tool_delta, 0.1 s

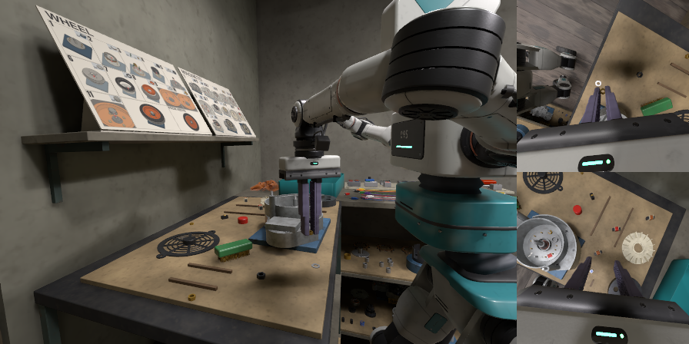R 169 90 1016, -37 93 2, 4 0 100, 54. L 112 196 540, 0 100 -1, -97 0 -23, 12. Base. Camera 1153, 0 11 99, 100 3 0

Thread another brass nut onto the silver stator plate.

R500500500 L468484491500499452488 B500500500
